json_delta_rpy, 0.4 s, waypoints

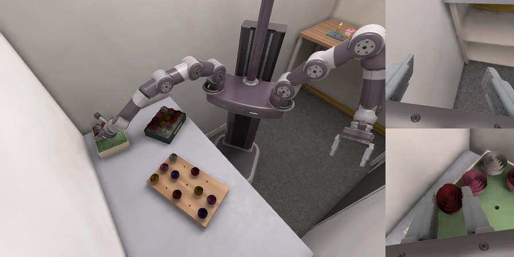R 556 -664 102, 17 -77 -61, -98 -22 0, 34. L 304 483 176, 75 -8 -66, -40 -85 -35, 94. Base. Camera 929 93 904, -57 -29 -77, -39 92 -5

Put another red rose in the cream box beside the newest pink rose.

{"right": {"position": {"x": -0.5, "y": 0.0, "z": -10.9}, "grip": 0.34}, "left": {"position": {"x": 0.0, "y": -0.2, "z": 0.1}, "rotation": {"roll": 0.0, "pitch": -0.1, "yaw": 0.0}}}
